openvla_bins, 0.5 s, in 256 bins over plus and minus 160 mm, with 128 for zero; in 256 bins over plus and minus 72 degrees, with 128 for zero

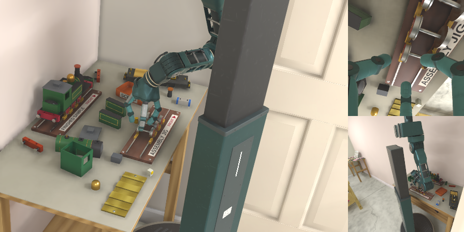R -111 21 1734, -18 89 43, 88 34 -34, 51, tips 0 -34 152, 29 17 152, -29 17 152. Base. Camera 1013, 12 -84 -52

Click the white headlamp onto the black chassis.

129 134 87 79 187 155 89 128 128 128 128 128 128 128 128 128 128 128 128
